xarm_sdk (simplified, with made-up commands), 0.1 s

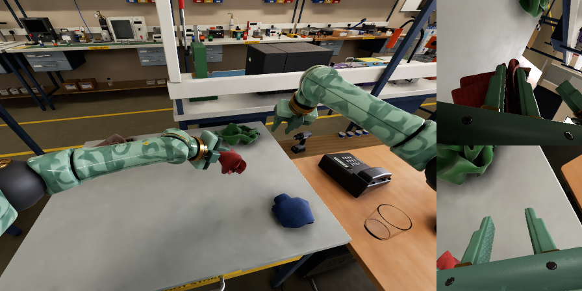R 652 -248 983, 41 8 -91, -13 -98 -14, 40. L 601 -48 928, 48 -67 -57, 32 -47 82, 11. Base. Head -3 40. Camera 179 -4 1316, 76 -4 -64, -5 -100 0
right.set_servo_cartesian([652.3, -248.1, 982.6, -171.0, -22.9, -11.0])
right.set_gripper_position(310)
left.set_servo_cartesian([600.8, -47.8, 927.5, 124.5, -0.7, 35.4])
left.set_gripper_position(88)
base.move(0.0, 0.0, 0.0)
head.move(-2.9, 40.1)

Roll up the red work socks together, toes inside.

right.set_servo_cartesian([652.1, -248.6, 982.6, -170.9, -22.9, -11.1])
left.set_servo_cartesian([600.7, -48.3, 927.7, 124.6, -0.8, 35.4])
left.set_gripper_position(61)
base.move(0.6, -3.6, 0.1)
